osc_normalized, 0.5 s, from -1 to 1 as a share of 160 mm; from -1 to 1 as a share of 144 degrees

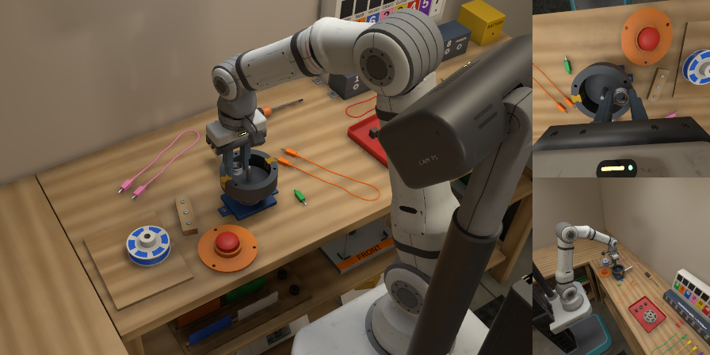R 494 114 991, 0 1 -100, 1 100 1, 25. Base. Camera -334 593 1920, 59 -39 -71, -53 -84 2

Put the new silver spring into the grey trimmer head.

[0.065, -0.202, -0.068, 0.000, 0.000, 0.000, 1.00, 0.000, 0.000, 0.000]
